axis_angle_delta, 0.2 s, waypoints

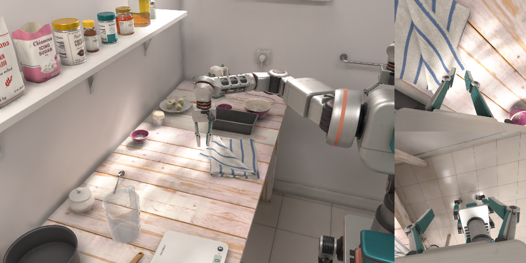R 489 75 996, 0 0 -100, 0 -100 0, 144. L 147 807 866, -2 1 -100, -46 89 2, 28. Camera -1096 384 1720, 80 29 -52, 34 -94 -1

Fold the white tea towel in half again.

right position: 0.0 0.0 0.0; gripper: 14.4
left position: -0.8 0.9 -0.7; rotation: -0.23 -0.26 -0.94 3.8
